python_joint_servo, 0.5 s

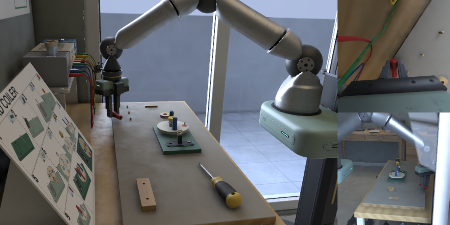R joints 25 55 22 73 -20 57 -126, 661 -136 46, -1 2 -100, -81 -58 0, 19. Torso joints 457. Base. Camera 705 972 429, -20 -92 -32, -98 20 3
arm.servo_j([0.440, 0.951, 0.384, 1.279, -0.355, 0.990, -2.200])
arm.gripper.move(0.019)
torso.move(0.457)
base.move(0.000, 0.000, 0.000)

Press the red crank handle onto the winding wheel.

arm.servo_j([0.444, 0.839, 0.405, 1.265, -0.335, 1.107, -2.204])
arm.gripper.move(0.001)
